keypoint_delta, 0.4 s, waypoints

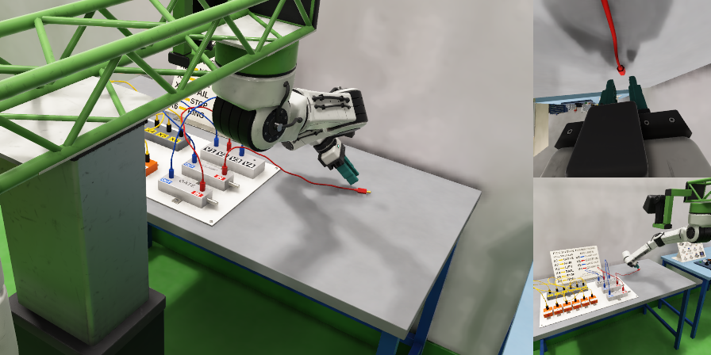R 337 911 1512, 69 71 -13, 17 1 99, 26. Base. Camera 1813, 4 53 85, 100 -8 0

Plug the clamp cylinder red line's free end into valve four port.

R527532493501500504499500504 B500500500
